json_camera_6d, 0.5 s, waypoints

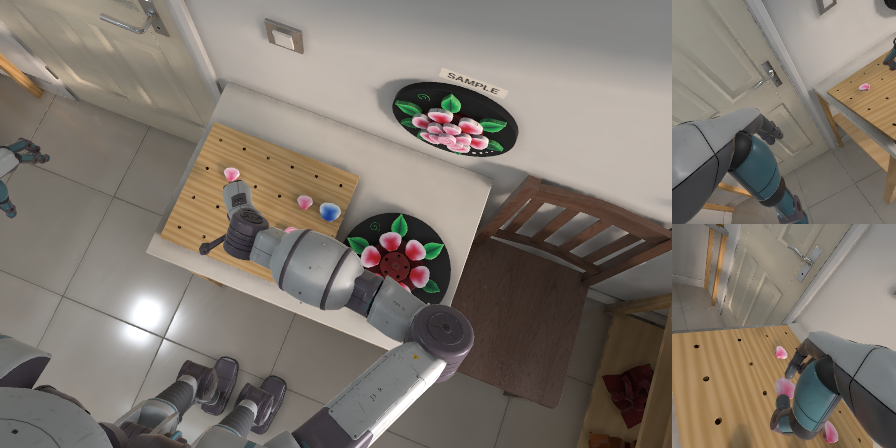R -234 -32 1372, 1 22 98, -24 -95 22, 17, tips 25 31 134, 25 83 136, 9 55 80. L -706 -92 1227, 0 22 98, -36 91 -21, 119, tips 22 14 152, 30 -130 154, 6 -130 154. Base. Camera 1412, 0 -23 -97
{"right": {"position": [-0.234, -0.032, 1.372], "rotation": [-0.971, 0.236, -0.039, -0.239, -0.947, 0.216], "gripper": 0.017, "thumb": [0.025, 0.031, 0.134], "index": [0.025, 0.083, 0.136], "middle": [0.009, 0.055, 0.080]}, "left": {"position": [-0.706, -0.092, 1.227], "rotation": [0.932, 0.355, -0.078, -0.363, 0.909, -0.207], "gripper": 0.119, "thumb": [0.022, 0.014, 0.152], "index": [0.030, -0.130, 0.154], "middle": [0.006, -0.130, 0.154]}, "base": [0.000, 0.000, 0.000]}

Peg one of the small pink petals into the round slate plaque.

{"right": {"position": [-0.124, 0.015, 1.361], "rotation": [-0.680, 0.715, -0.163, -0.733, -0.661, 0.157], "gripper": 0.002, "thumb": [0.024, 0.038, 0.131], "index": [0.027, 0.076, 0.133], "middle": [0.009, 0.056, 0.078]}, "left": {"position": [-0.706, -0.092, 1.227], "rotation": [0.932, 0.355, -0.076, -0.363, 0.908, -0.207], "gripper": 0.119, "thumb": [0.022, 0.014, 0.152], "index": [0.030, -0.130, 0.154], "middle": [0.006, -0.130, 0.154]}, "base": [0.000, 0.000, 0.000]}
